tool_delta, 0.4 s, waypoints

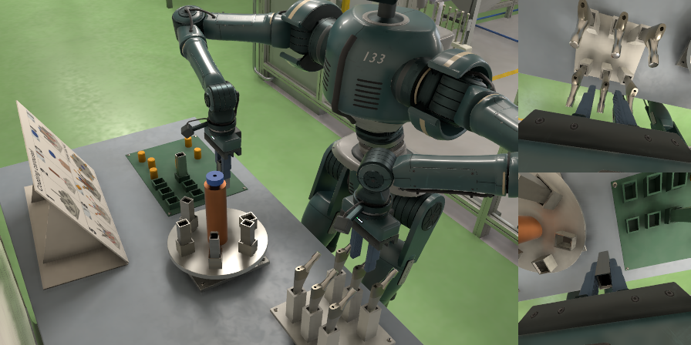R -83 769 1105, 0 100 0, -51 0 86, 19. L 208 727 753, -1 100 -1, -51 0 86, 33. Base. Camera 895, 1 57 82, 100 -1 0

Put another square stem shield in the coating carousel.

R506369473500500500481 L500500500 B500500500
